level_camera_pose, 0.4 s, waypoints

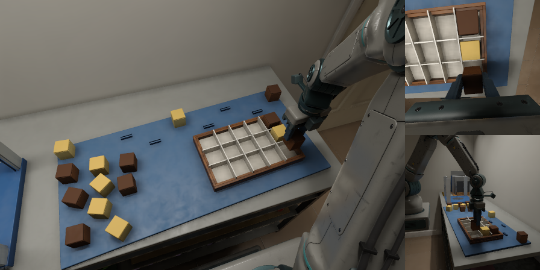R 285 575 406, 0 100 0, 94 0 35, 38. Base. Camera 696, 1 82 57, 100 -1 0
R571644352500600500594500535038 B500500500

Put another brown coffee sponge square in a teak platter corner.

R571655352500600500594500535037
